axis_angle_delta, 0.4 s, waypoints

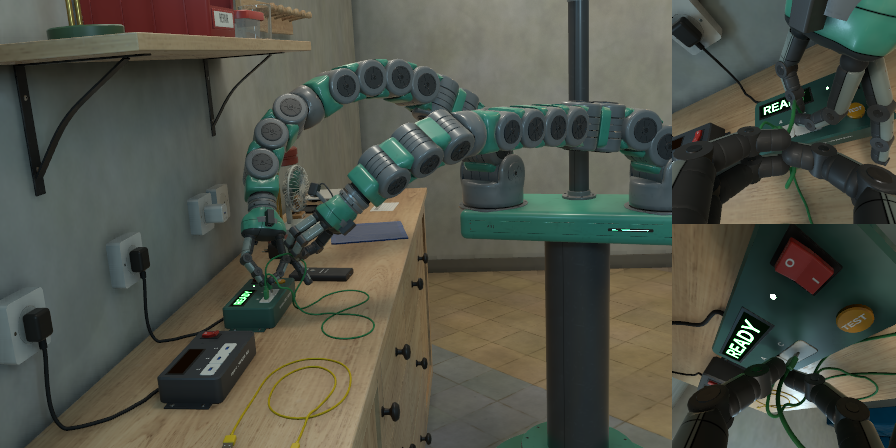R 811 -491 868, 52 27 -81, -73 63 -26, 41, tips 0 -7 145, 12 96 134, -12 6 145. L 806 -429 918, 40 -68 -62, -88 -9 -47, 0, tips 0 7 130, 12 -3 130, -12 -2 132. Camera 1986 239 1279, -88 -42 -22, -42 91 -8

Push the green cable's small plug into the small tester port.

right position: -0.2 0.4 -0.1; rotation: -0.67 -0.32 -0.67 0.1; gripper: 2.6; thumb: 0.0 0.5 -0.3; index: 0.0 0.0 0.0; middle: 0.0 -1.0 -0.5
left position: 0.0 0.0 0.0; thumb: 0.0 -0.3 -0.2; index: 0.0 0.1 0.0; middle: 0.0 0.4 -0.2
